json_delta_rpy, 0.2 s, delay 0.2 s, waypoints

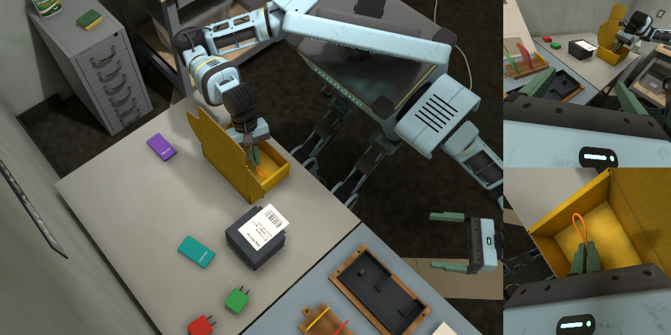R 432 -44 58, 11 42 -90, 94 -34 -4, 5. L 297 441 168, 60 -77 -22, -79 -61 -1, 110. Base. Camera 829 393 1116, -31 -36 -88, -75 66 0

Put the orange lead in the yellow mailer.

{"right": {"position": {"x": 2.7, "y": -3.7, "z": -26.0}, "rotation": {"roll": 0.7, "pitch": 3.1, "yaw": -13.0}, "grip": 0.31}, "left": {"position": {"x": 0.0, "y": -0.1, "z": 0.0}}, "base": {"forward": -0.6, "left": 0.4, "turn_left": 0.0}}
